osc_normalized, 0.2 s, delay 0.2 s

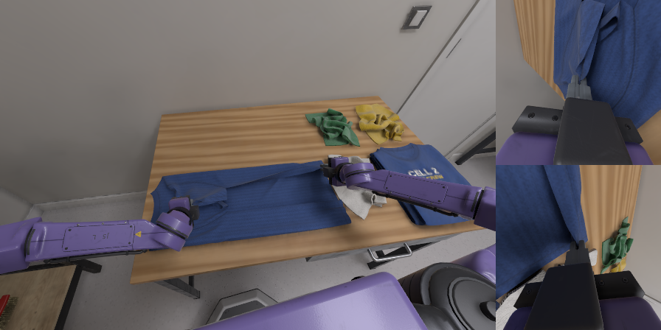R 509 -423 865, 70 -7 -71, 70 -7 71, 4. L 464 97 890, 70 -7 -71, -71 7 -70, 3. Base. Head -14 52. Camera 123 -18 1485, 60 -15 -79, -24 -97 0

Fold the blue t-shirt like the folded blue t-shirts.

[-0.006, 0.000, -0.017, -0.004, -0.021, 0.000, 0.98, -0.037, 0.006, -0.044, -0.011, -0.024, 0.000, 1.00, 0.000, 0.000, 0.000, 0.000, 0.000]
